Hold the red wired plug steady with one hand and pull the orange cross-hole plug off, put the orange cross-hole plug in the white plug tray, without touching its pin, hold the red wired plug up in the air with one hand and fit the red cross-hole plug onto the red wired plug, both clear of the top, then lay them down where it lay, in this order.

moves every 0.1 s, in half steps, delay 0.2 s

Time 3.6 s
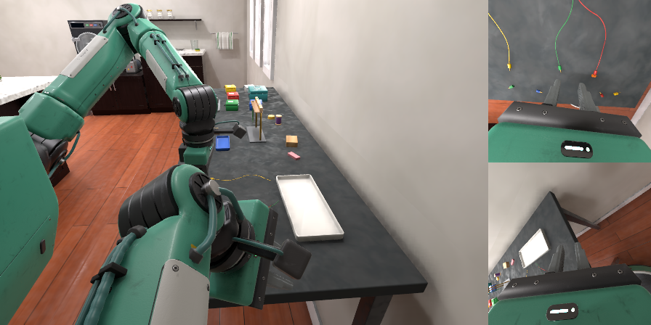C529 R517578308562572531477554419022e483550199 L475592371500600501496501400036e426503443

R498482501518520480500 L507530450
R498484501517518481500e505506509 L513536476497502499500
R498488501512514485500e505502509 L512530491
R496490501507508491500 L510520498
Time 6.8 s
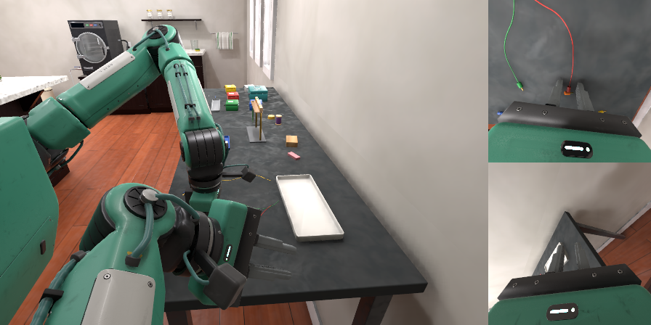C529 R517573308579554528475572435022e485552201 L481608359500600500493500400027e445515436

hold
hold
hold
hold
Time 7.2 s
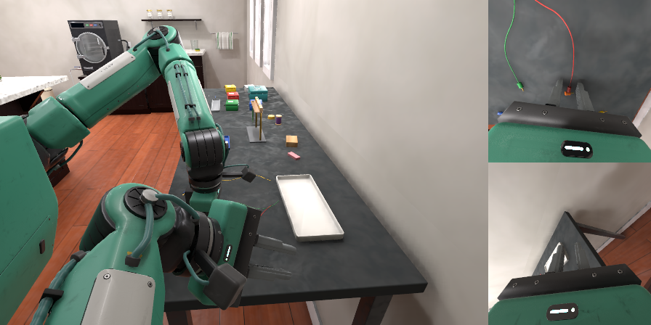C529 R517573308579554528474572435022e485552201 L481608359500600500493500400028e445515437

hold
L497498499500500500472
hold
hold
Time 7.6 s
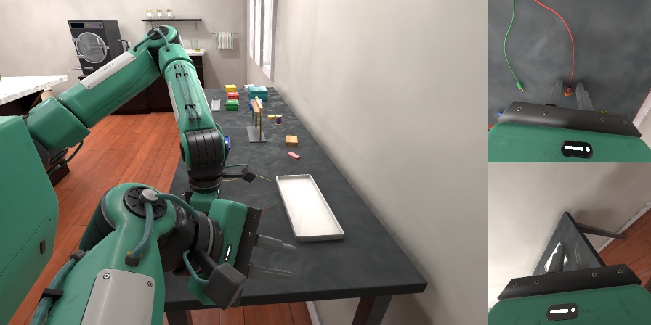C529 R517573308579554528475572435022e485552201 L481608359500600500493500400028e445515437

hold
L500494500498500501500
L500484500496498501500
L501476502492494503500
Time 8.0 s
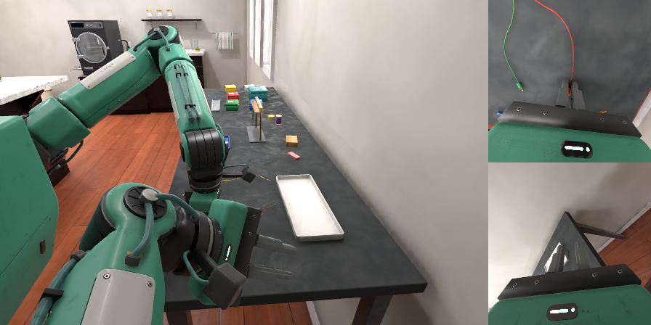C529 R517573308579554528475572435022e485552201 L481608359500600500493500400007e445515437

L503470503487490505500
L508468504479484508500
L510468503476482509500
R494498507 L510472503474482510500
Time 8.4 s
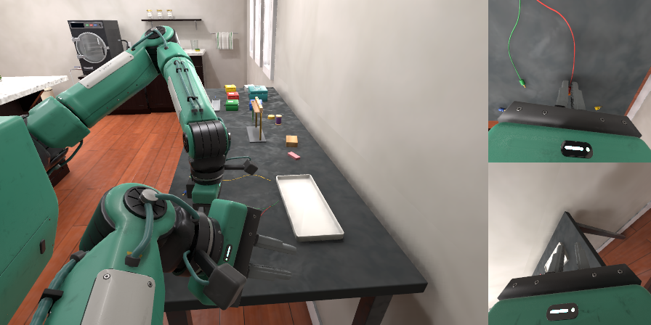C529 R517573308579554528475572435022e485552201 L482603359497600492499492400007e440516442

R487496516 L511472502474480510500
R473492536 L511472502473480508500e472514527
R457490556 L511472502473480508500e472508523
R446488573500498500500 L510470505472480510500e474512522
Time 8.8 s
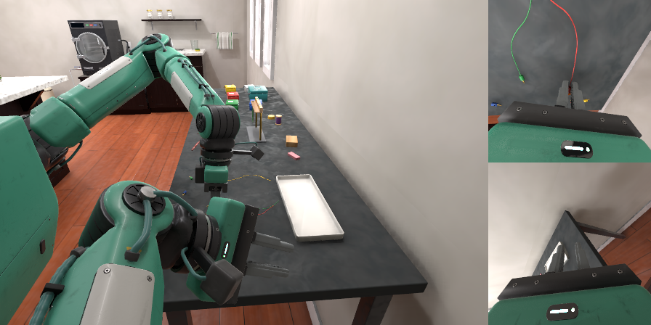C529 R515573311579554528474572435022e487551206 L484596360493596471515473405007e434521450

R440488581 L510470505472480510500e474510522
R438488582500498500500 L512470504473480508500e477512519
R437486583 L513470502474480510500
R438488580500498500500e514478614 L511470502474480510500
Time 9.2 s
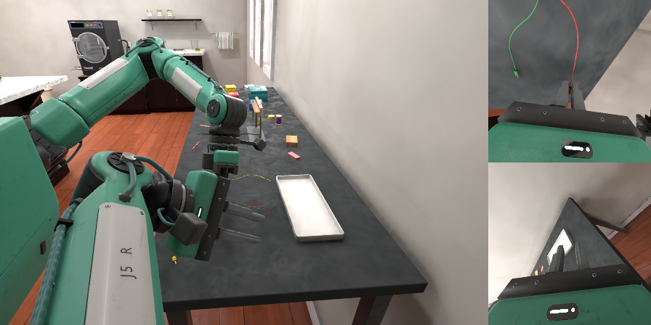C529 R504571327579554529475572435022e495547229 L487590361492587451531455416007e428523455

R438488582e506480617 L513470502473480508500
R440486580e500482611 L514468503473480508500
R443488576500498500500e493486605 L514470503474480510500
R456494567e491492586 L513468502474482510500
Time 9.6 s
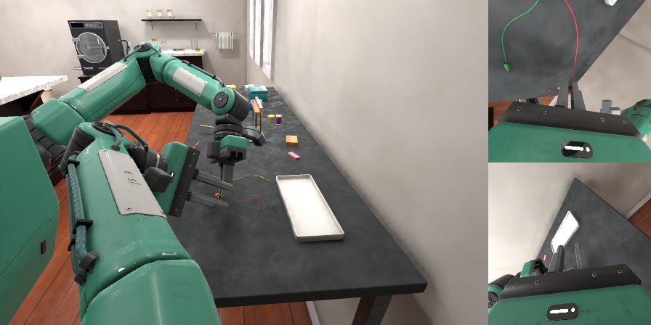C529 R490568346579554530476571434022e496542255 L490584362495574433546442433007e423529460

R479502552e493502558 L511470502476482509500
R497508533502498499500e496506529 L511476502479484508500
R507508514 L506482500485490505500
R508506504 L504488499492494503500
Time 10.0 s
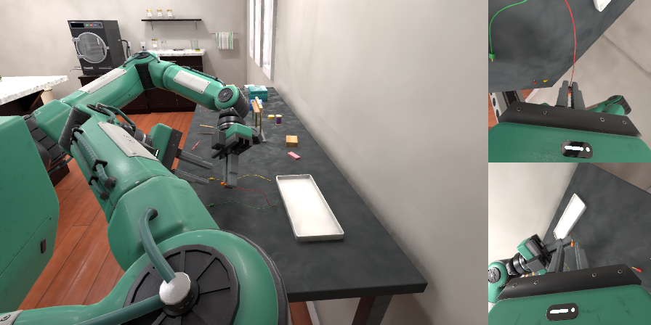C529 R483568360578554530476571434022e495541269 L493578363501560420559435452007e419534463

R504502499
hold
hold
hold
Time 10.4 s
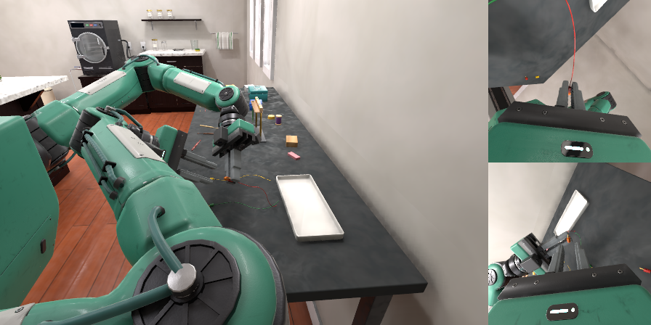C529 R485569361578554531477572434022e495542269 L495576363503556417562434458007e418535464

hold
L498498494
R498498494
hold
L497498497
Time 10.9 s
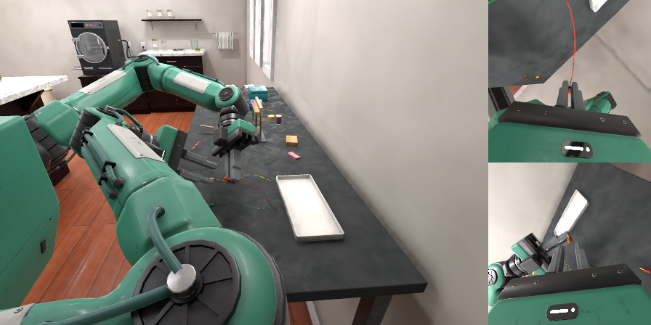C529 R484569361578554531477572434022e495542269 L494576363503556417562434458007e418535464

hold
hold
R504504501500500500496
R512508504502502499500
R520512508
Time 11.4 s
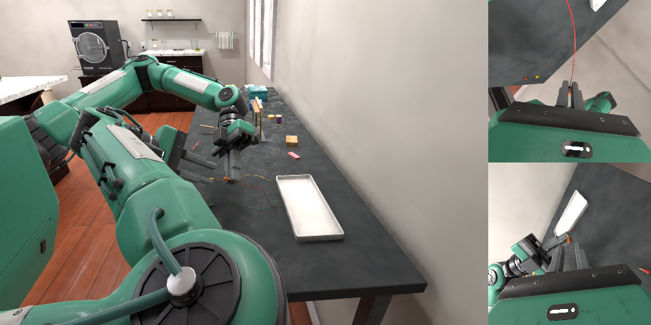C529 R485569361578554531477572434022e495542268 L494576363503556417562434458007e418535464

R525514510504502499500
R522512507
R512508504
R507504502
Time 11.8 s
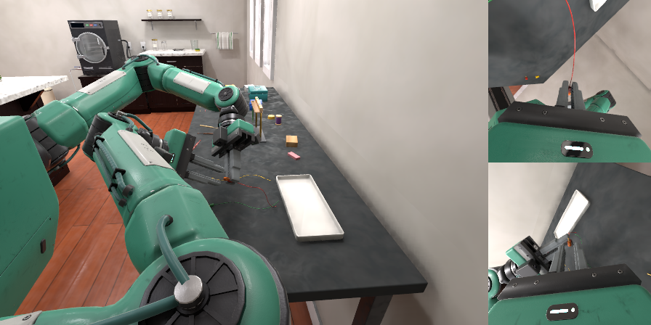C529 R490573363579553531476573436018e496545268 L494576363503556417562434458007e418535464

R504502499
R501500497
hold
hold
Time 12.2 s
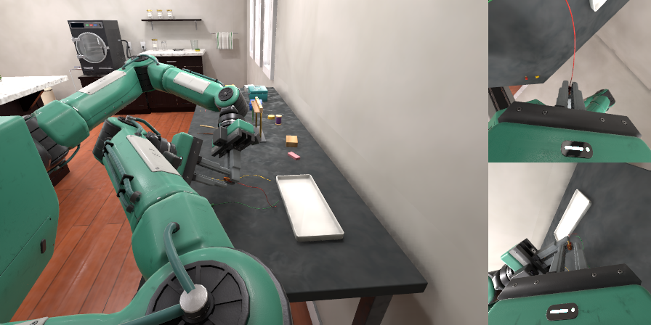C529 R491574364579553531476573436018e496546268 L494576363503556417562434458007e418535464

R497498499500500500482
hold
hold
hold
hold
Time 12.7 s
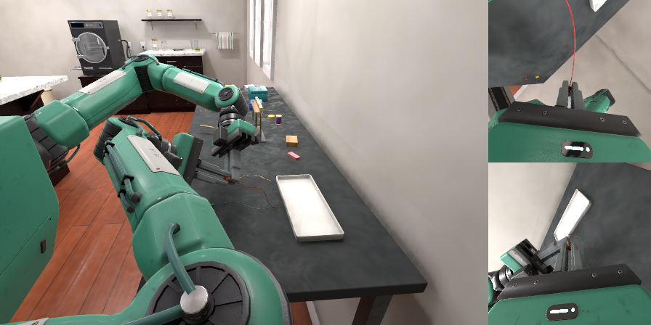C529 R491574364579553531476573436007e496546268 L494576363503556417562434458007e418535464

R494496496
R492494495e499492498
R487490494
R485488493
R480486492
R481486490
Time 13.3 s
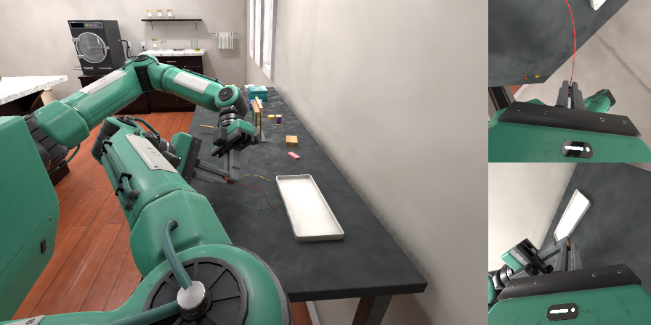C529 R490573363579553531476573436007e495544268 L494576363503556417562434458007e418535464

R486490486499502504500
R496494476499502509500
R514502457497504514500
R532510437494504519500e510516428
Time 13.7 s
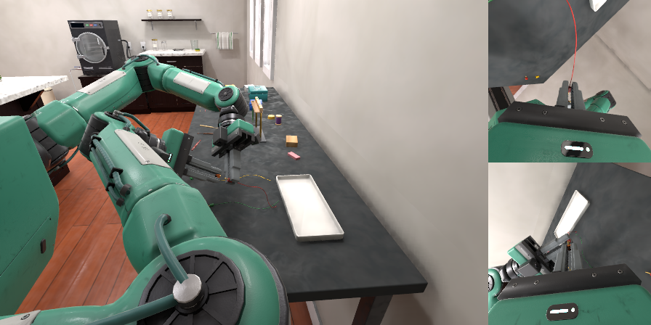C529 R487571361578555530474572436007e496544267 L494576363503556417562434458007e418535464

R547516425494506524500e509520409
R558522419494506525500e505528398
R562522418494506525500
R562524418494506525500
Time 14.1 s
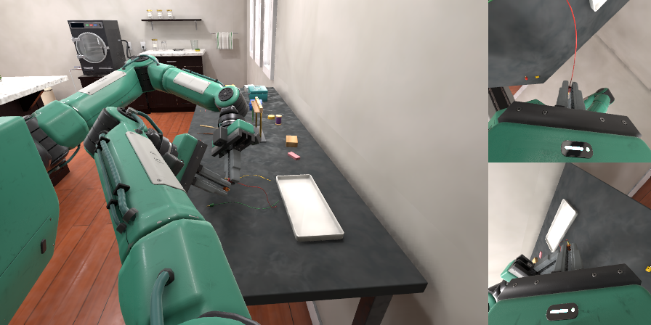C529 R495574347570567525461565434007e498548248 L494576363503556417562434458007e418535464

R562524418494506524500
R560522419494506524500e485520418
R559520423494506524500e483514425
R559522434492506524500
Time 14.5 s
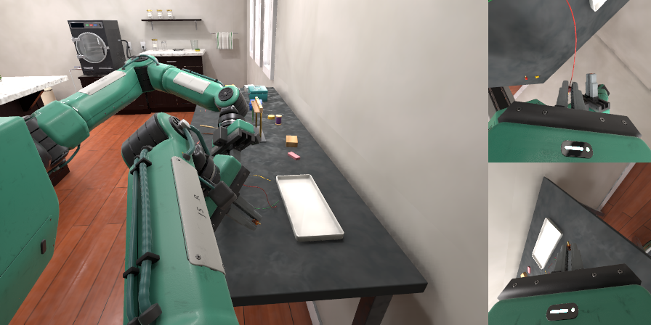C529 R510579329556580519447553433007e495555228 L494576363503556417562434458007e418535464

R556524471492506524500
R550522516494506524500
R545522554494506524500
R541522579494506524500
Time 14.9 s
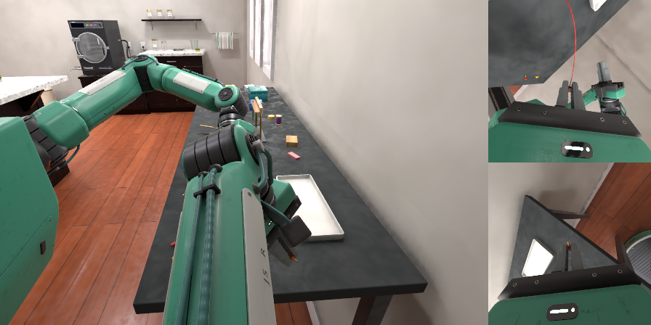C529 R523585320540591512435538434007e495557225 L494576362503556417562434458007e418535464

R540522587494506524500
R540522587496506523500e508496616
R540522587496504523500
R541520589495504521500
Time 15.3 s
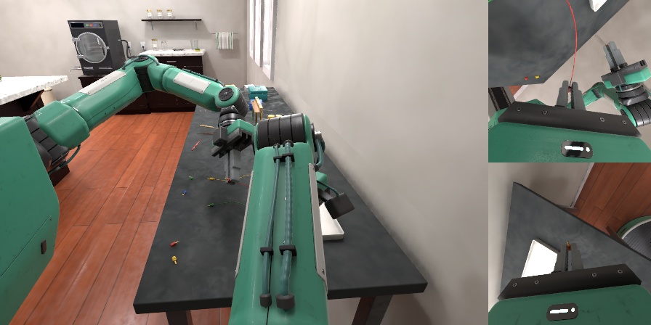C529 R532590337522597506427520435007e498558249 L494576363503556417562434458007e418535464

R537524584495506521500
R534526575496506518500
R521536552498502511500 L499498496
R510542528498500505500
